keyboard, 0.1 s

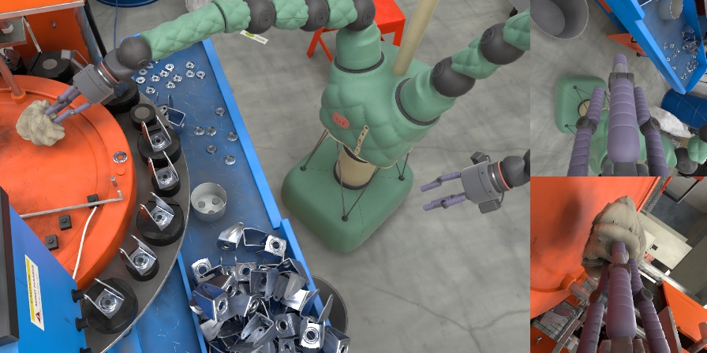R -451 918 721, -79 39 -48, 28 -46 -84, 18. L 442 929 522, -66 75 5, -75 -66 -4, 42. Camera 1940, 5 85 52, 100 -6 0

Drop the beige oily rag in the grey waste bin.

R> d3 r4 x8
